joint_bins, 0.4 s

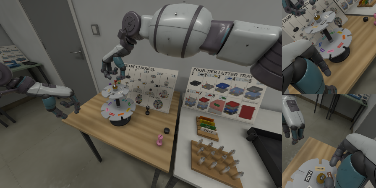R joints 139 3 -87 82 117 -65 -7, 613 330 276, -19 -7 -98, 2 100 -8, 17, tips 24 32 133, 26 84 135, 9 54 93. L joints 99 122 -65 137 111 -45 -11, 419 462 169, -3 -6 -100, -91 41 0, 14, tips 22 -34 153, 23 -82 155, 9 -54 93. Torso joints 289. Base. Head 22 35. Camera 257 34 496, 76 31 -57, 38 -92 0

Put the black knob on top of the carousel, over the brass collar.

129 127 130 126 129 126 128 37 128 128 128 128 128 128 128 128 128 128 128 128 128 128 128 128 30 128 128 128 128 128 128 128 128 128 128 128 128 128 128 128
